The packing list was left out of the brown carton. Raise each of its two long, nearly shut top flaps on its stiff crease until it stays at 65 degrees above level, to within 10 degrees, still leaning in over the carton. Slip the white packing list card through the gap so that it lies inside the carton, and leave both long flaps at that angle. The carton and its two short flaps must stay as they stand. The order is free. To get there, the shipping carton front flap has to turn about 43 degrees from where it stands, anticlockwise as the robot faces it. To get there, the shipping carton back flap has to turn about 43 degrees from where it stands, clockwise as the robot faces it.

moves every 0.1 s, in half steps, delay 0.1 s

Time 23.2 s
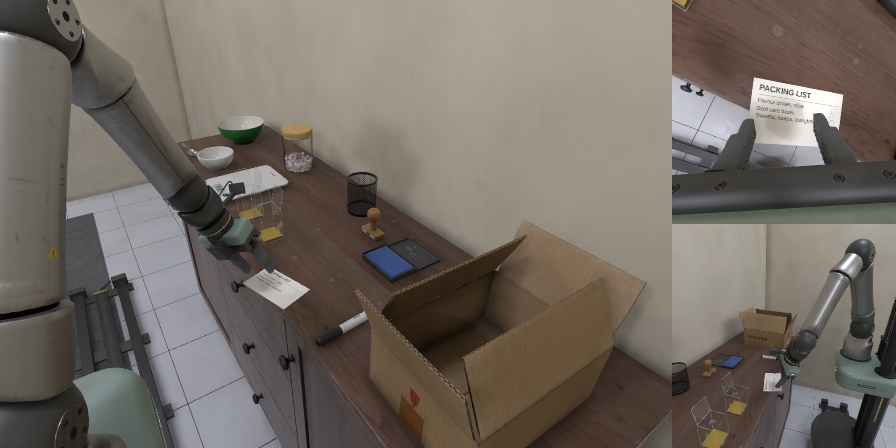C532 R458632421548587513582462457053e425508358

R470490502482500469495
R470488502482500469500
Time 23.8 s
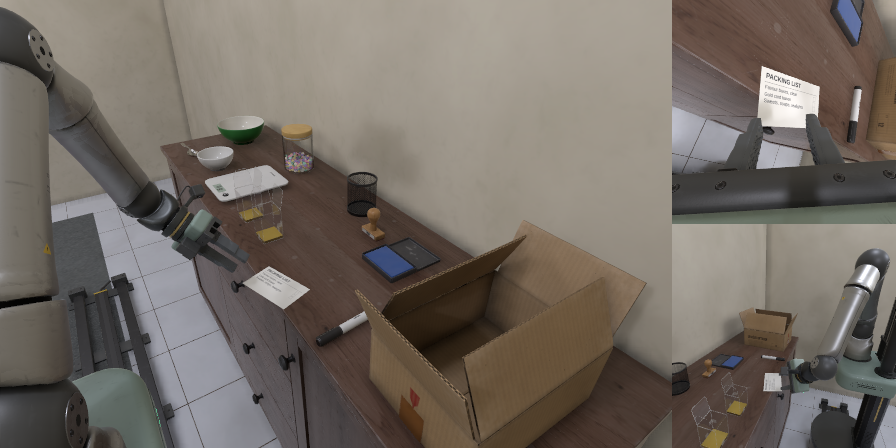C532 R448628421576565497561427468040e409517367

R482506501484500469497
R488512501484500469500
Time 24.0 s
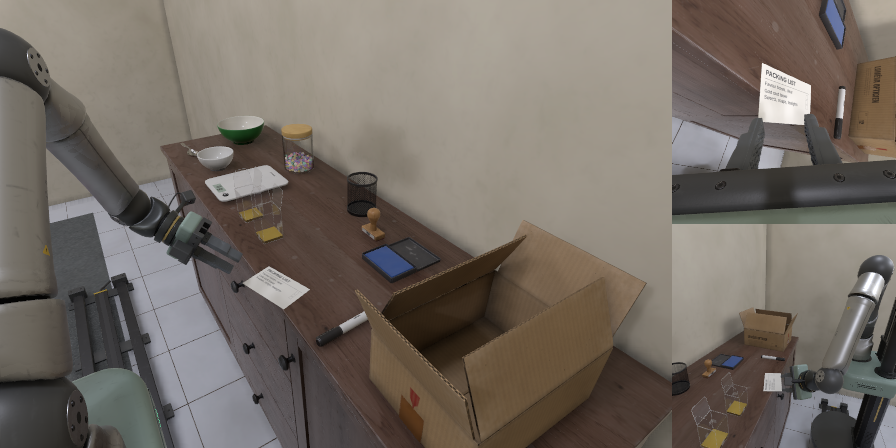C532 R445629421585552492549417474037e401525372

R492518500482502469500
R496522500482502469500
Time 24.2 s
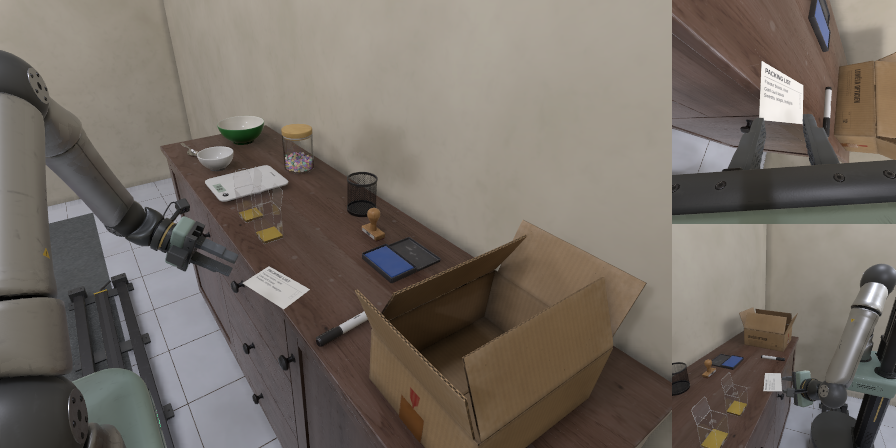C532 R444630421589544490541411478037e399529374

R496526500482500469496
R496526500482500469500
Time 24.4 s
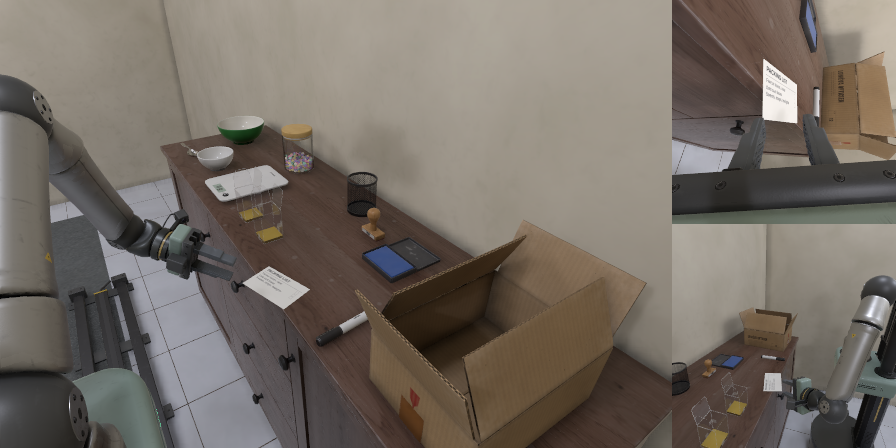C532 R444633421594532487529406484033e395537378

R498526500484500469500
R502526500484500471500
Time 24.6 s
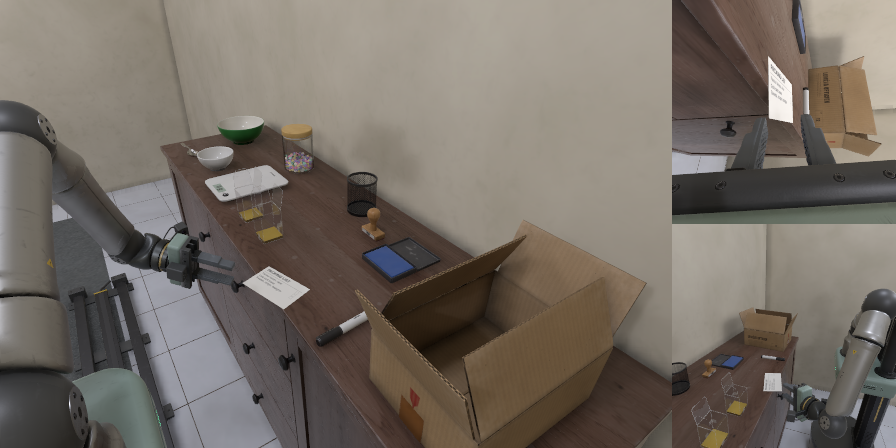C532 R443635421597519485518402491033e391545382

R506524500484500473496
R520516497489500483500
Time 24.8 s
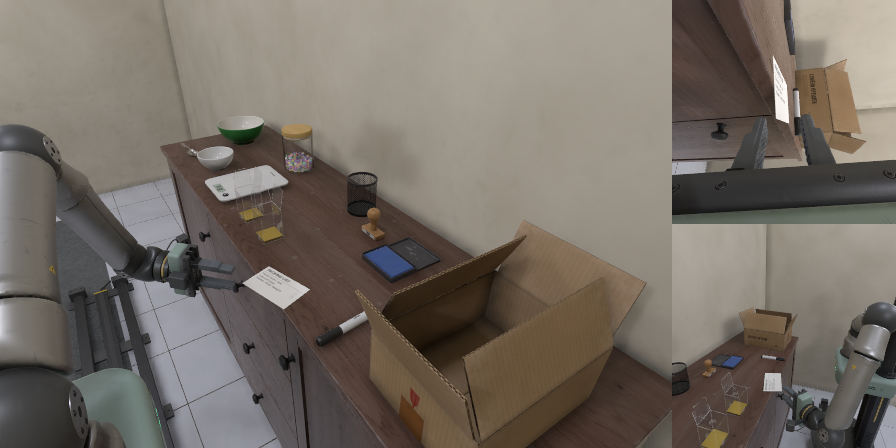C532 R444638421598507484507400497029e388554384

R536508494496500492500
R544502494
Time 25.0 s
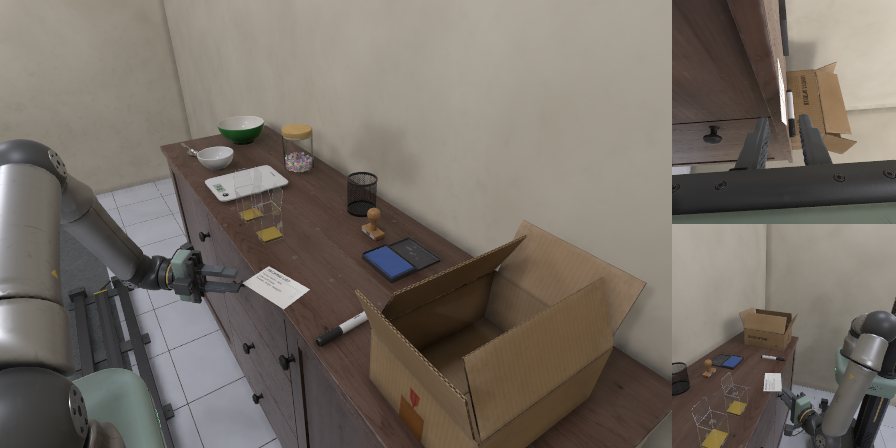C532 R447640421599501484501400500029e387560386

R540500494500500498500
R524500495
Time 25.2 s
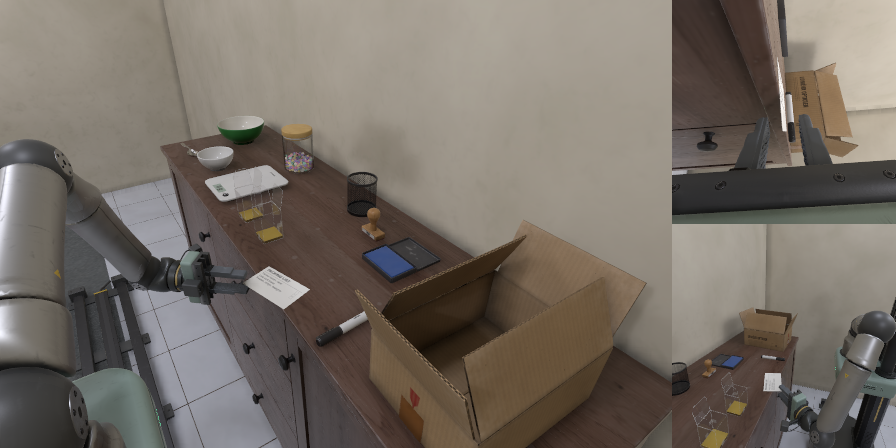C532 R451640420599500484500400500029e388560387

R508500498
hold
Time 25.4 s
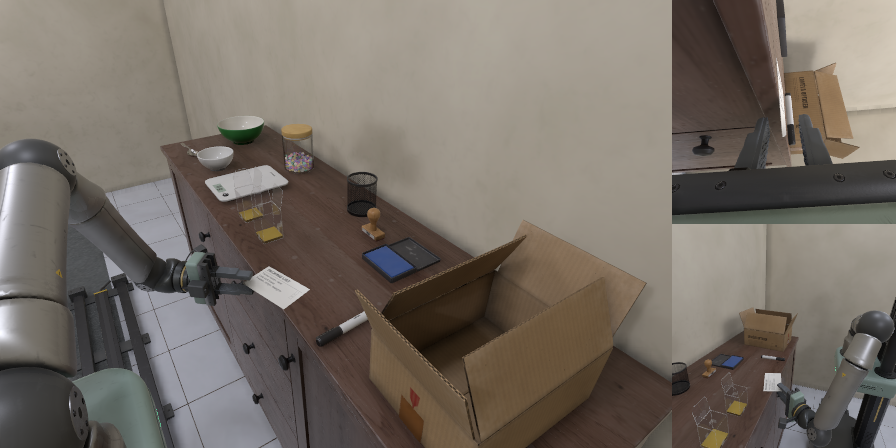C532 R453640420599500484500400500029e389560387

hold
R500500500500500500470
hold
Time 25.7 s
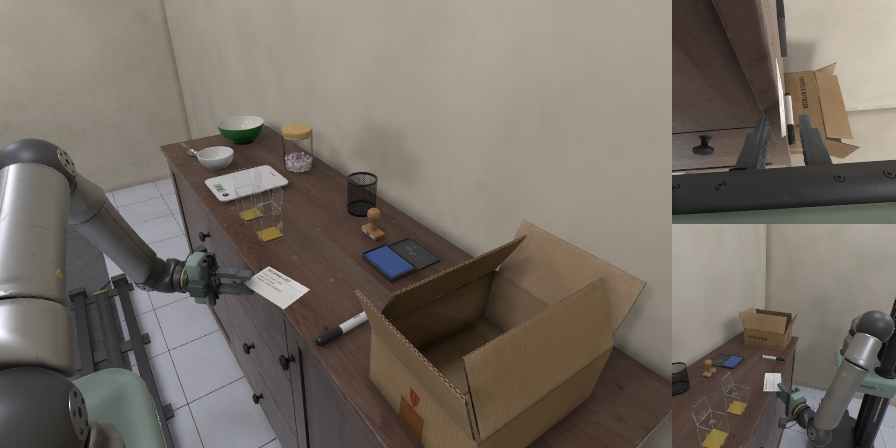C532 R453640420599500484500400500029e389560387

hold
hold
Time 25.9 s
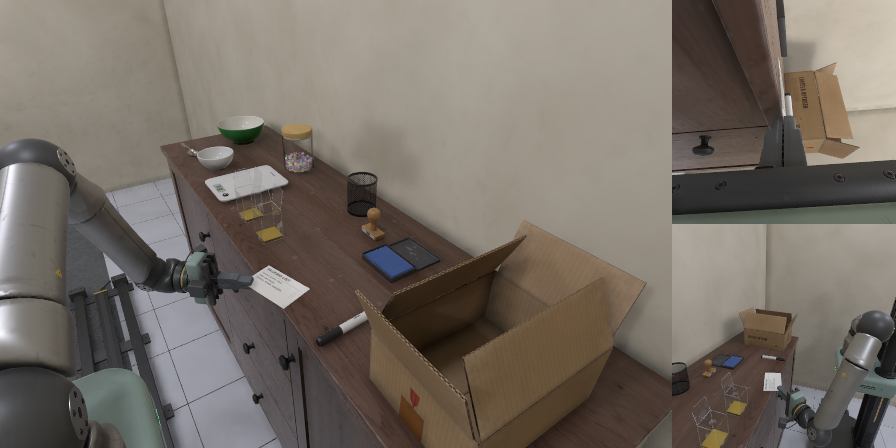C532 R453640420599500484500400500000e389560387

R500498500
R500478500
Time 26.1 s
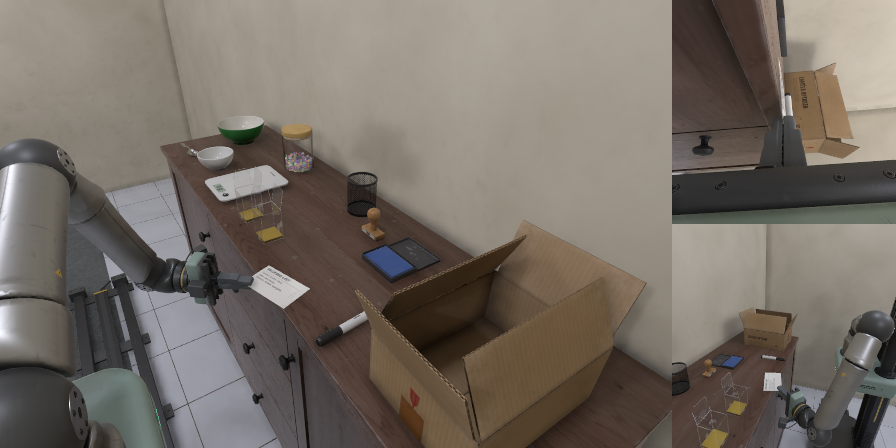C532 R453640420599500484500400500000e389560387

R504456500500500502500
R514444491502502504500
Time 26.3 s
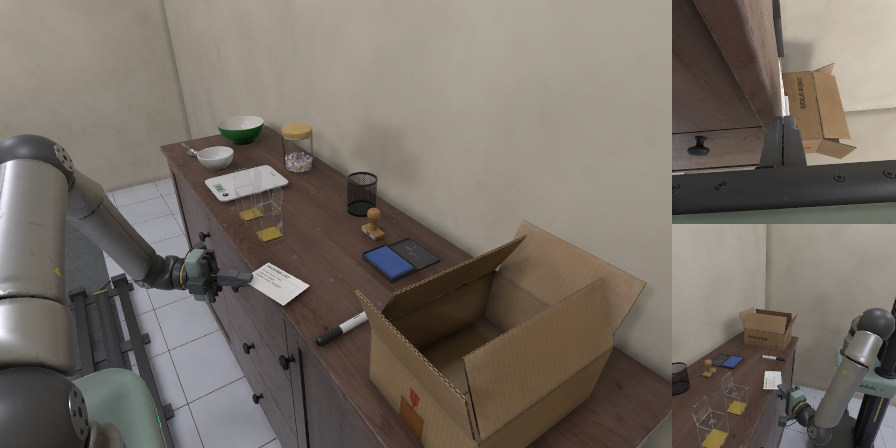C532 R454635420599500484500400500000e390556386

R527438484506504506500
R541436476509506510500
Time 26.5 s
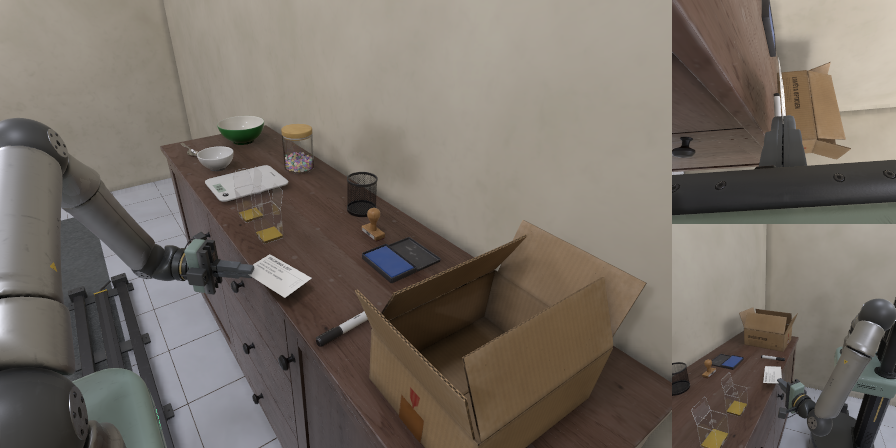C532 R456630419598502483502400499000e390552385

R546440471509506510500
R543450474509504510500
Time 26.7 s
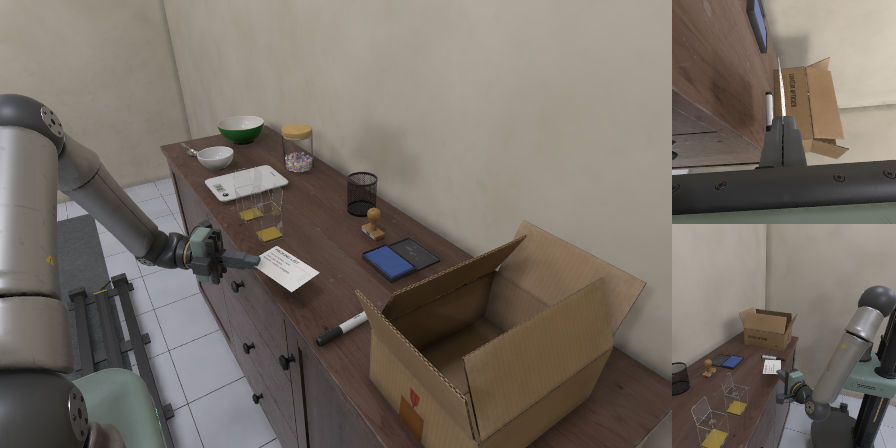C532 R461623416598507481506400495000e394543382

R531462480506504508500
R518478491
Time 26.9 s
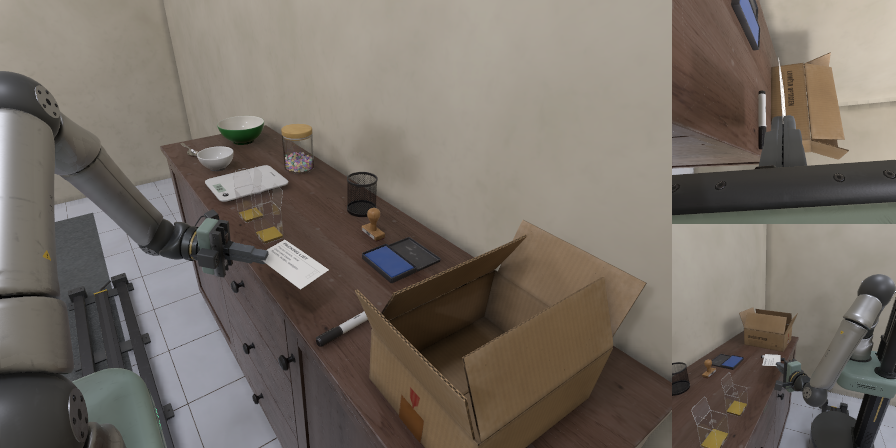C532 R465618413597511480509401492000e397536379

hold
R500500500
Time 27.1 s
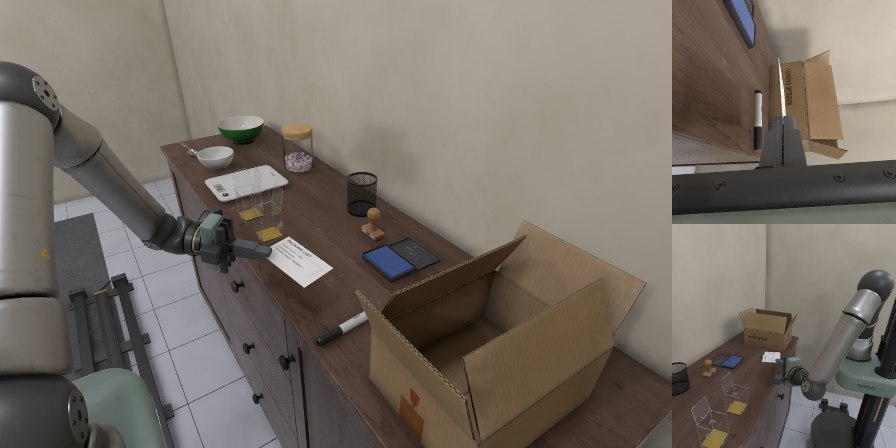C532 R467616412597511479510401491000e399533377

hold
R504496498502500502500
R523472487506504506500
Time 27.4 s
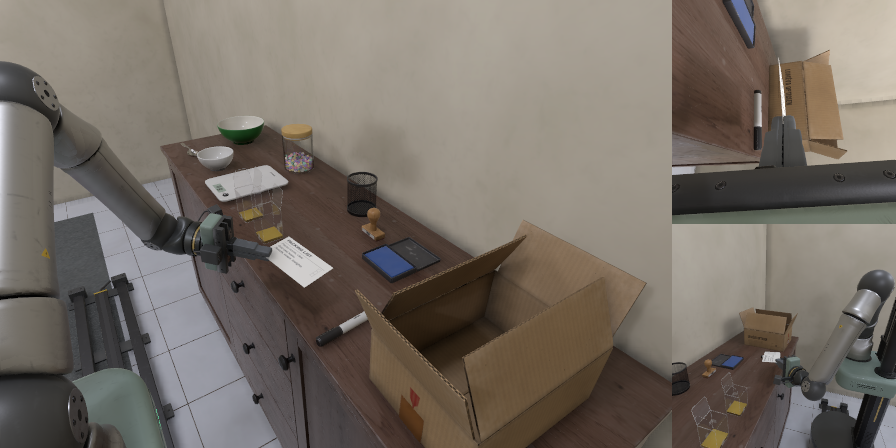C532 R467616412597511479510401491000e399533377

R545446473511506511500
R558432465513508515500
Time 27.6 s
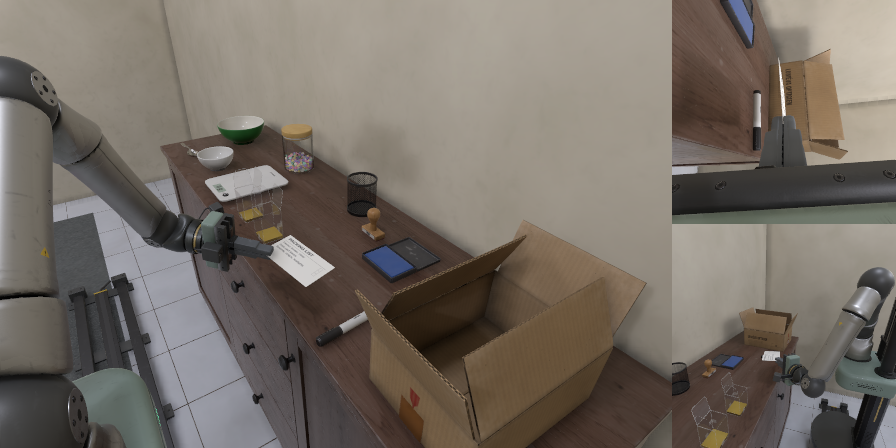C532 R470612410596515478513402488000e403525373

R562426462513508515500
R564424464513508515500
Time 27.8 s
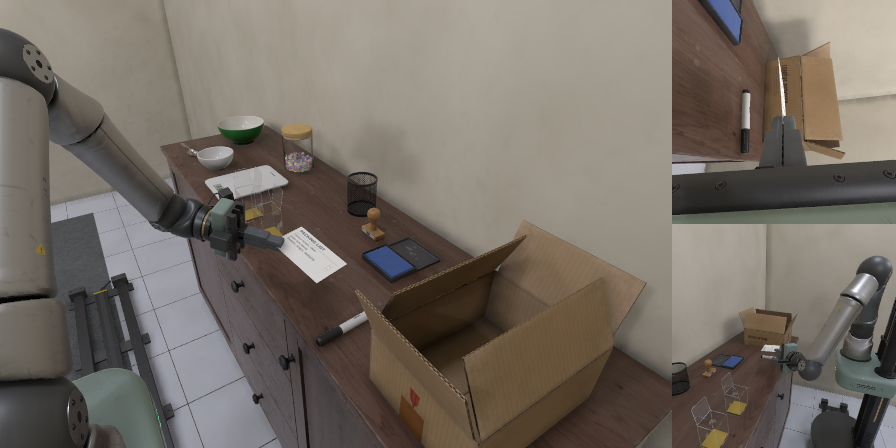C532 R475606407595521476517403484000e406521370

R562424464515508515500
R562424462515510515500
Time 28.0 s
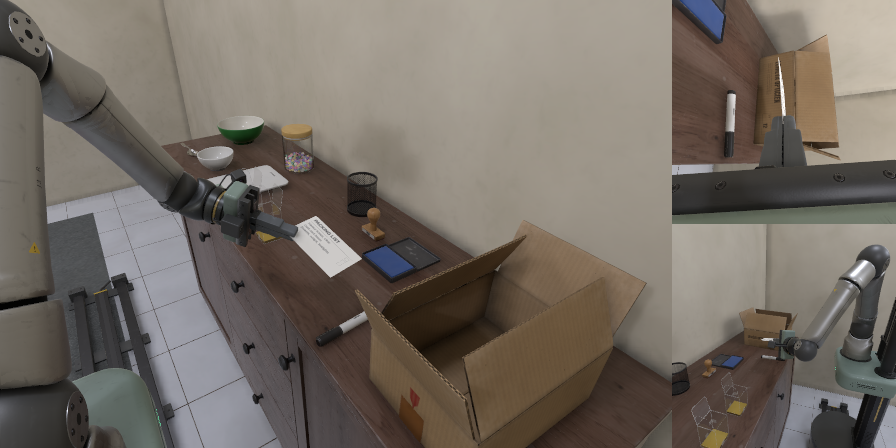C532 R482597403593528475522405478000e412512362

R562424462513510515500
R562424464513508517500
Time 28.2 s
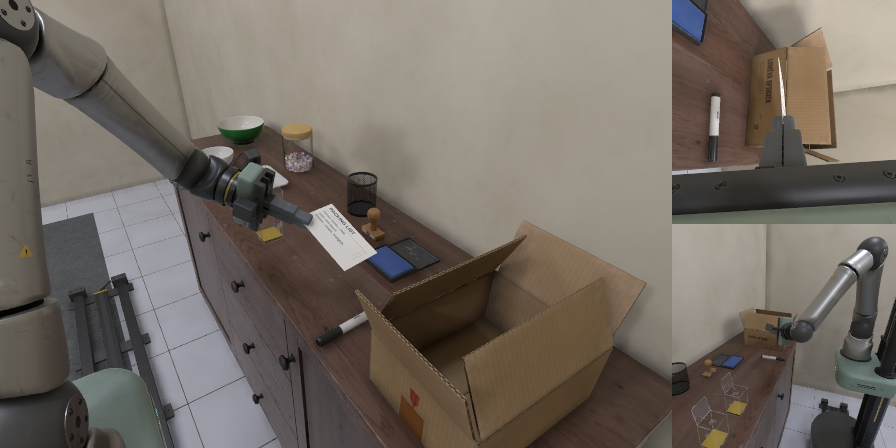C532 R489589399590535473527408472000e418505353

R562424464515508515500
R564426462515508515500
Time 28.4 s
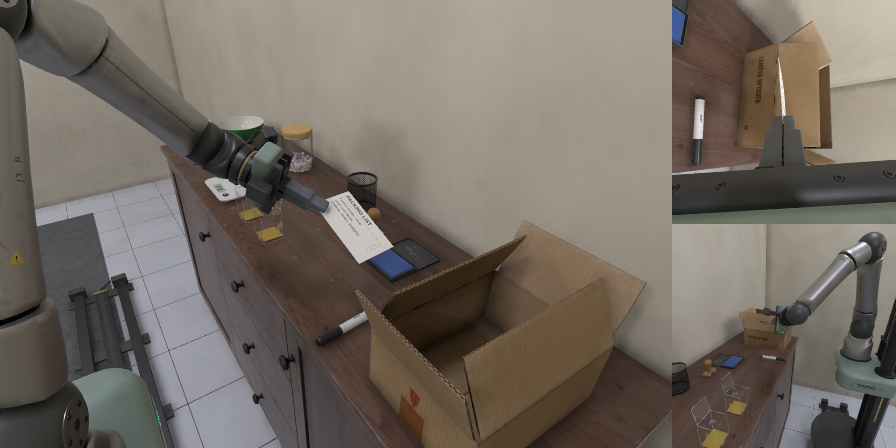C532 R496580395586542472533412466000e422500344

R566430460515508517500
R570438454517510517500
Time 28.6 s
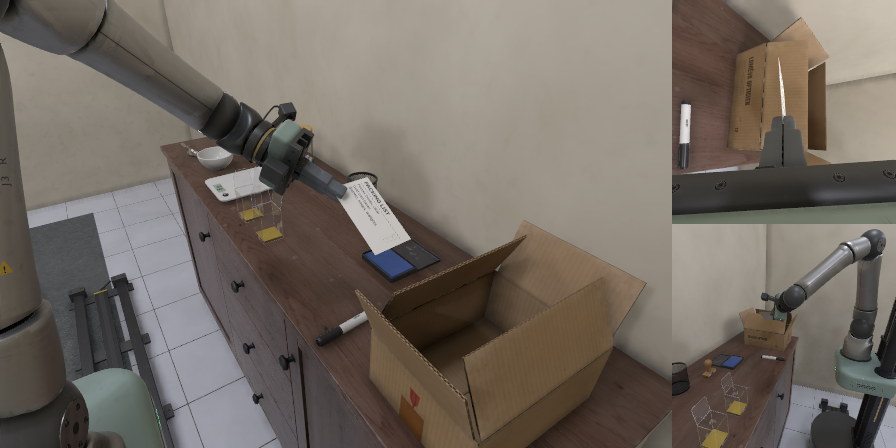C532 R503572391583549472537416460000e426496335

R571448448517510519500
R573462440517510521500
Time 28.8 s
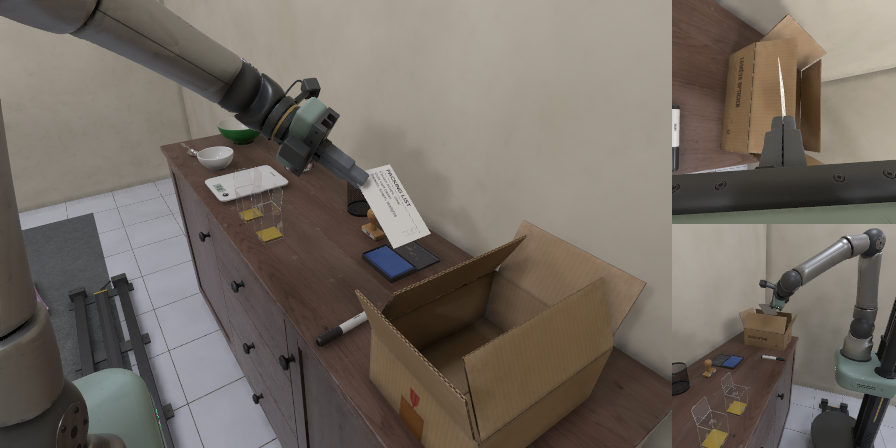C532 R511565386578557473541422453000e429494328

R575476436519512521500
R576490434519512521500
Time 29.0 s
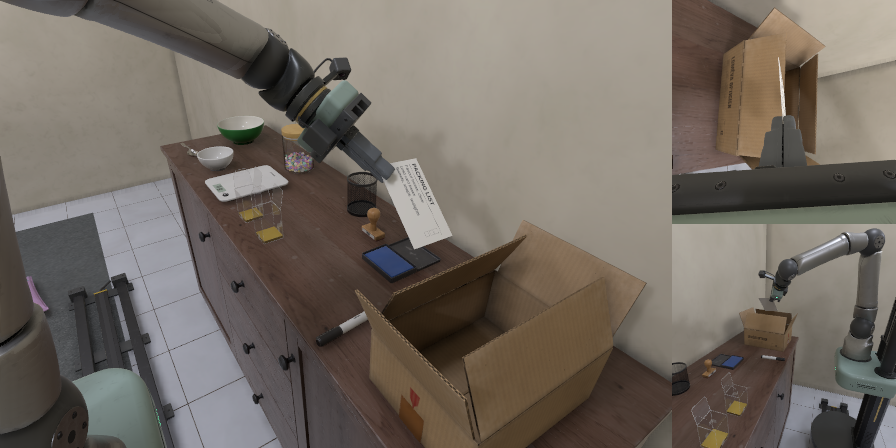C532 R520560379571565474545428447000e431493323

R576504432519512521500
R573526436521512523500
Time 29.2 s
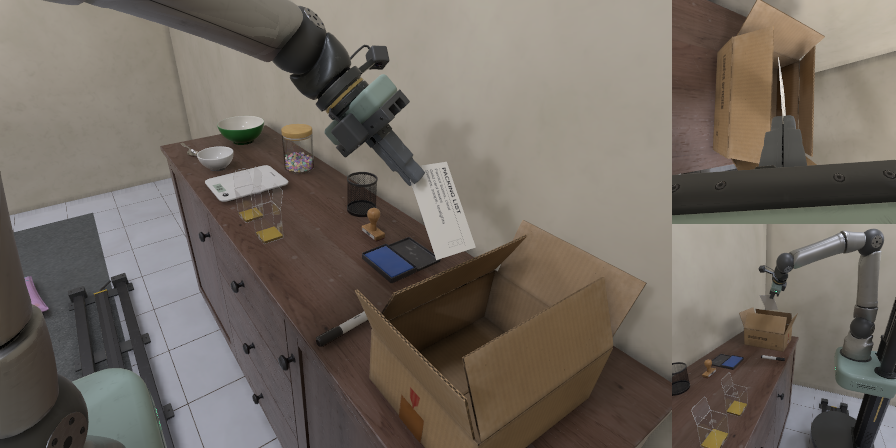C532 R528559372564572476548437439000e434493320

R569550444521512523500
R560572455519510521500
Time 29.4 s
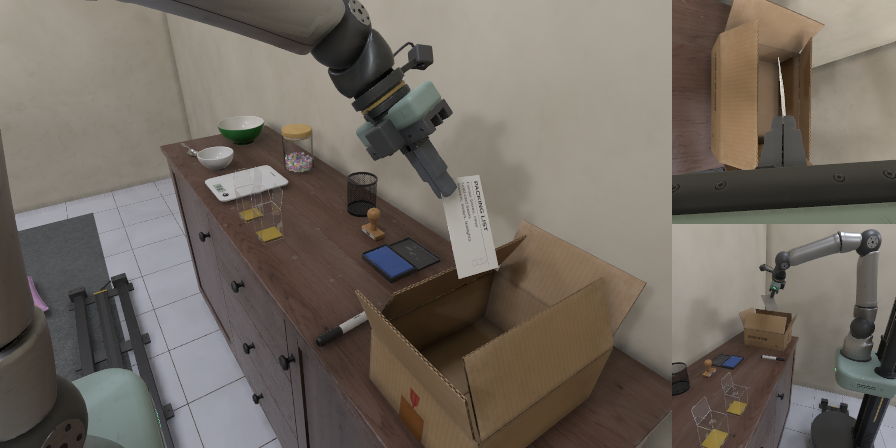C532 R537561365556580479551446432000e436493321

R550586467517510519500
R546594471517510519500
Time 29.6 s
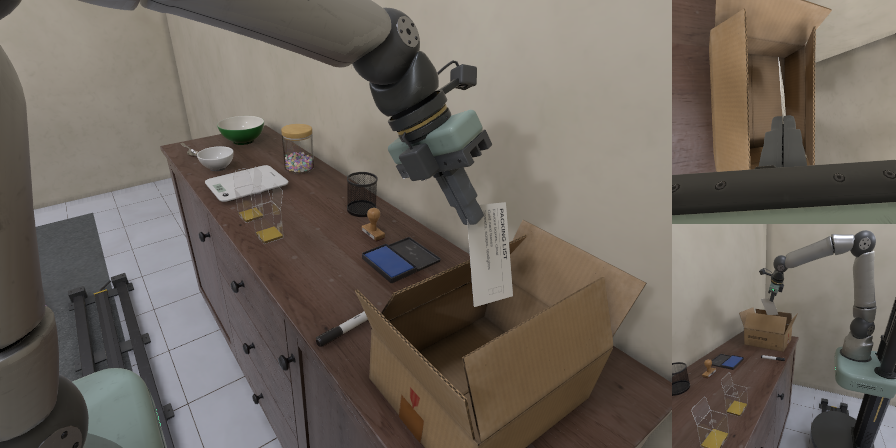C532 R545572359547587484552458425000e443495327

R545594475517508519500
R543592476515508517500e566530536
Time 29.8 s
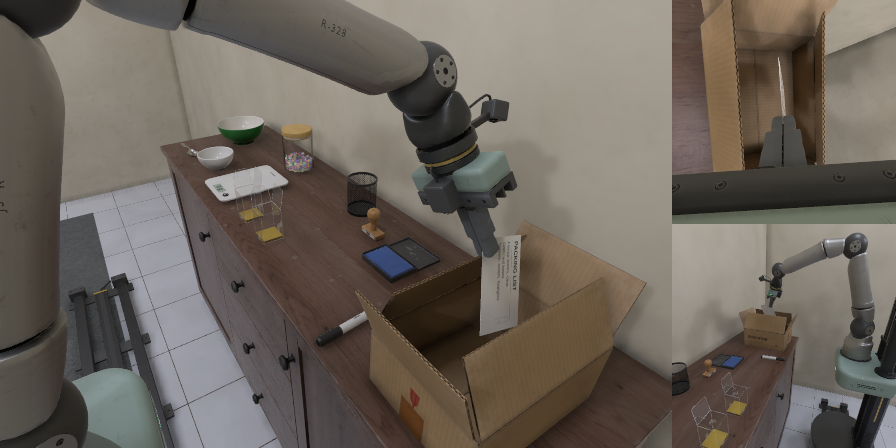C532 R549580357541590487552465422000e447497330

R541588478513508515500
R531574484509506510500
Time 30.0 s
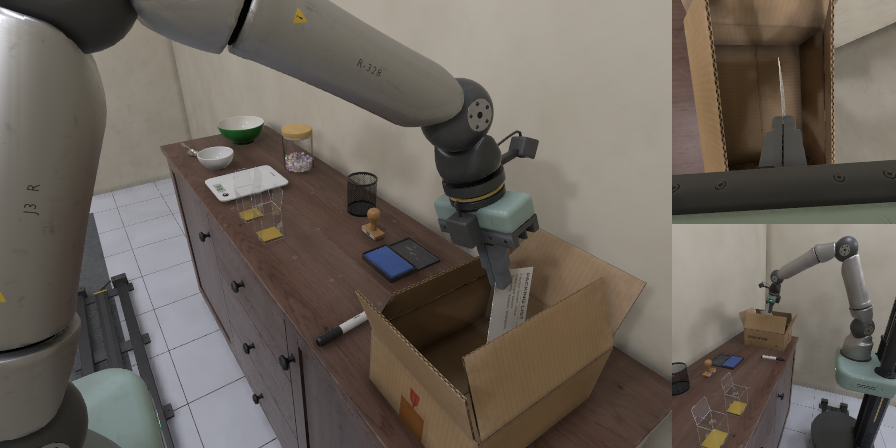C532 R555593353533594491551475418000e458502335

R522560491504502504500
R514550497
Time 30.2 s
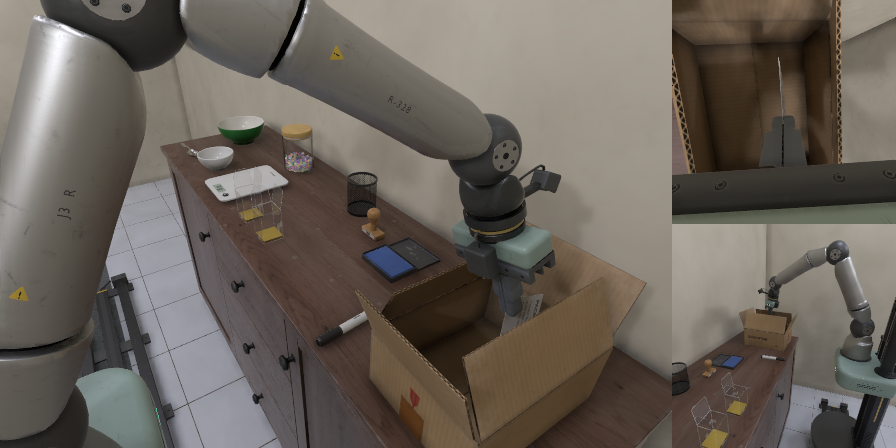C532 R558599352530595493550478416000e461504336

R514542497502500500500
R508522498
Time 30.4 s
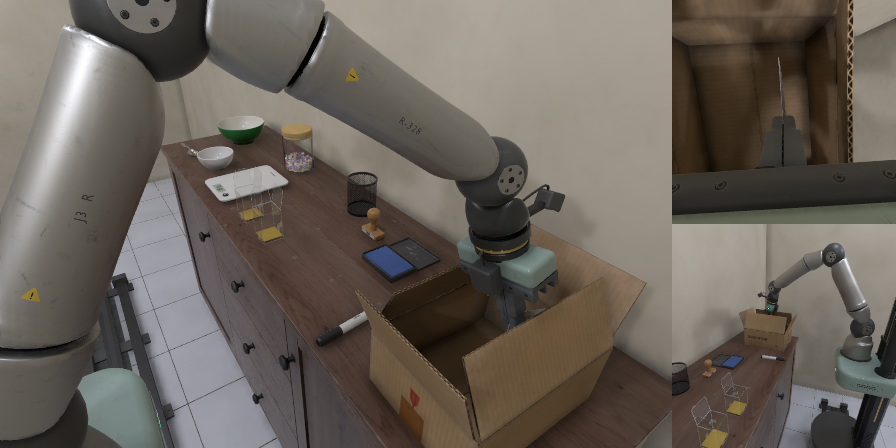C532 R560605351530595494550479416000e465506337

hold
R498500500
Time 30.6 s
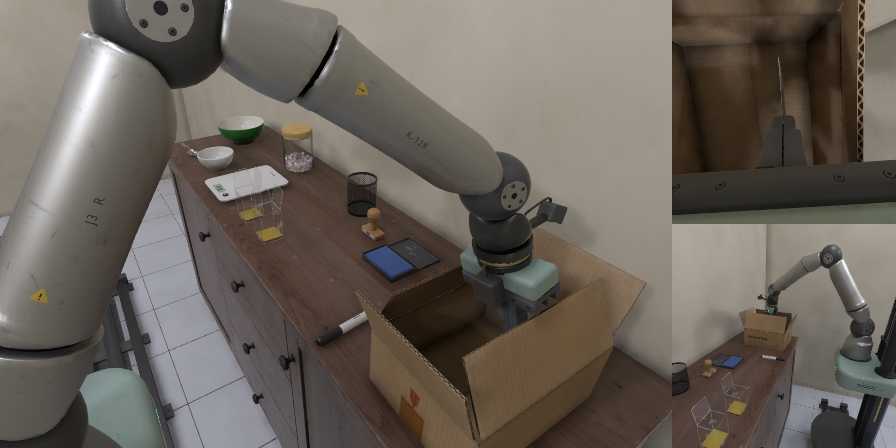C532 R561608351530595494550480416000e466507338

hold
R500500500500500500526
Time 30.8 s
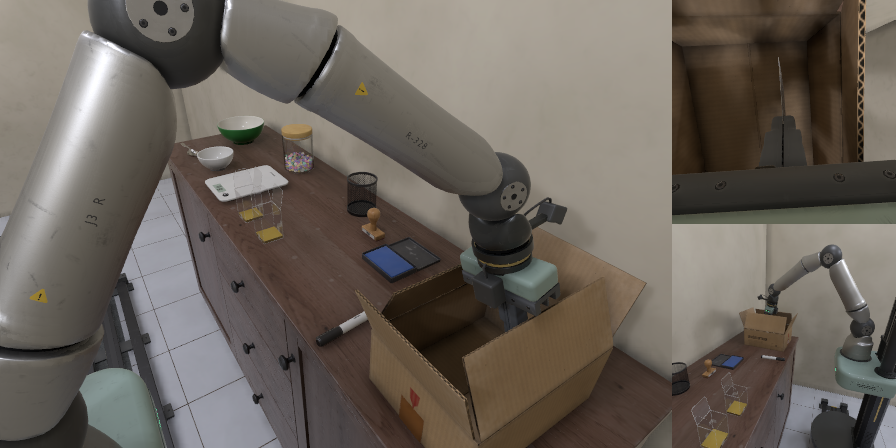C532 R561608351530595495550480416000e466507338

hold
hold
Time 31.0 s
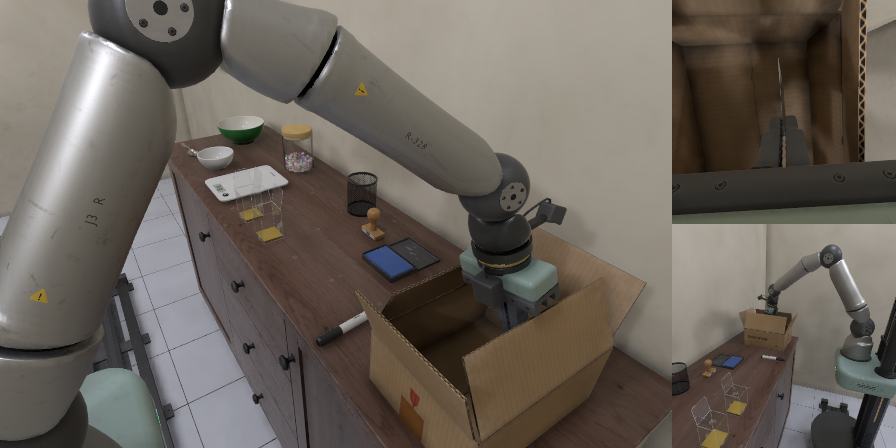C532 R561608351530595495550480416019e466507338

hold
R498494502
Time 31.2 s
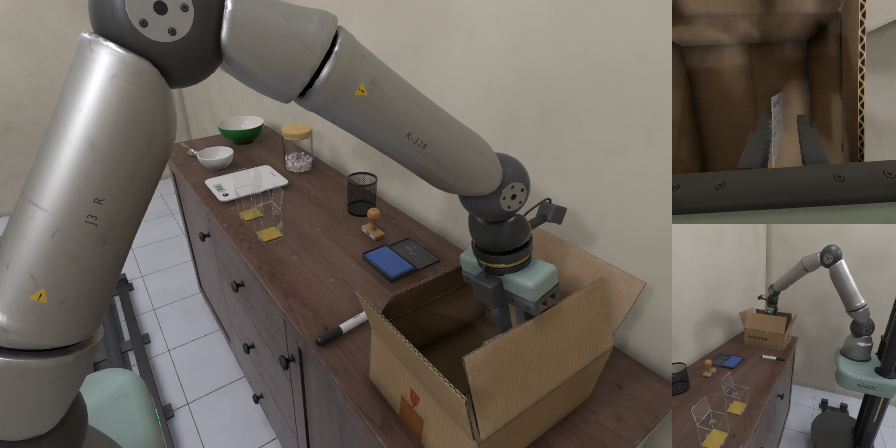C532 R561608351530595495550480416026e466507338

R492472502
R484446503
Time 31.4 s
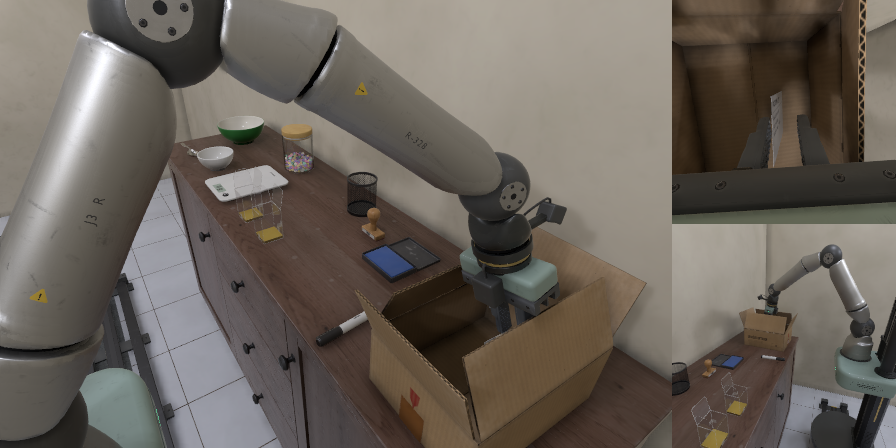C532 R560607351530595495550480416026e466507338

R474426501
R466414502504500500500
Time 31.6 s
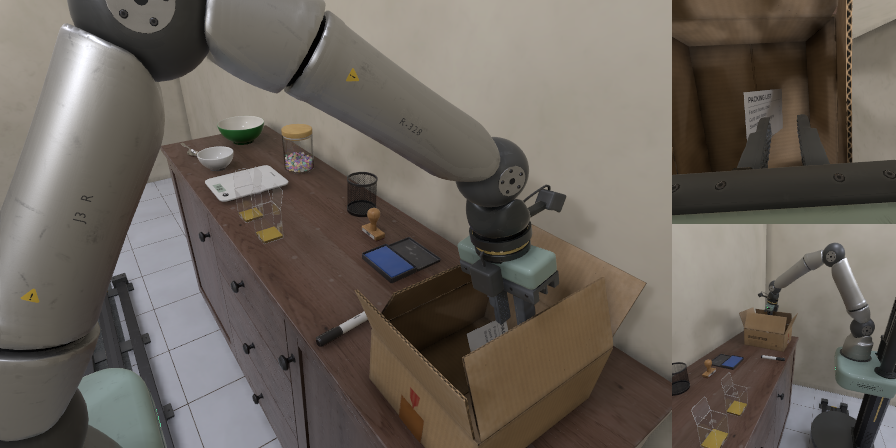C532 R559602351530595495550480416026e463504336

R458412496510500499500
R453416487516500501500
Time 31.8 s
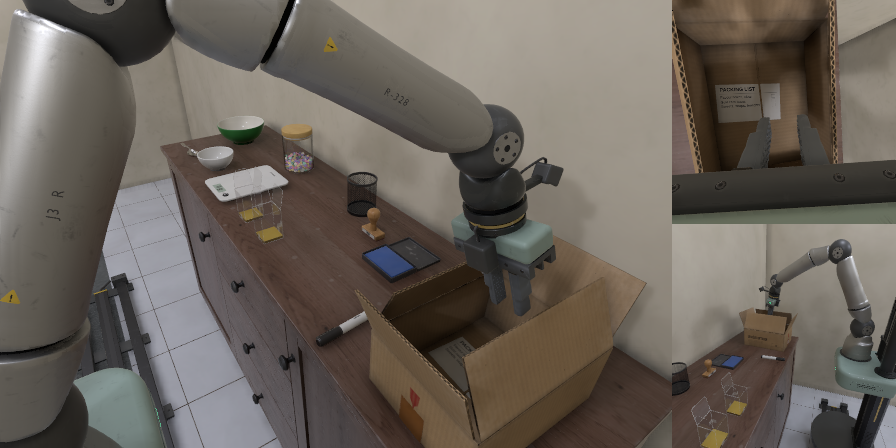C532 R555592352530595496550481416026e457501332

R449422481520498501500
R447428479522498499540
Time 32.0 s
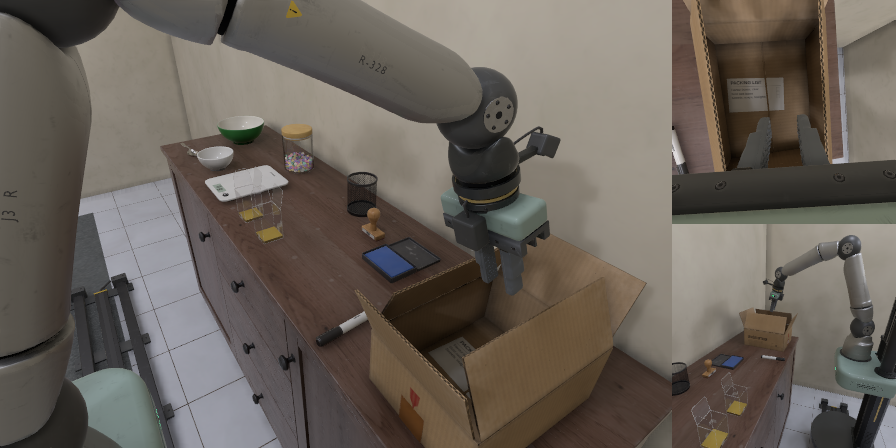C532 R550582350530595502550486415026e451496324

R453440481522500499540
R465454484518498501540
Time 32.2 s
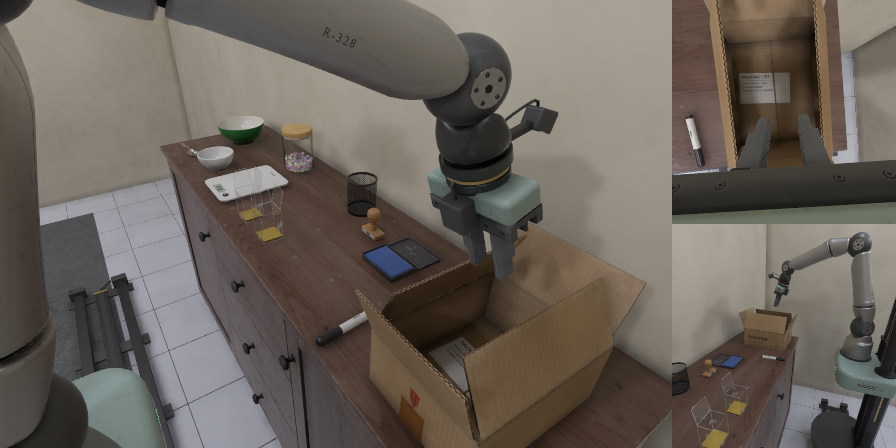C532 R544574348531595510551493414042e443493316

R482476493510498501540
R494494498502500500528
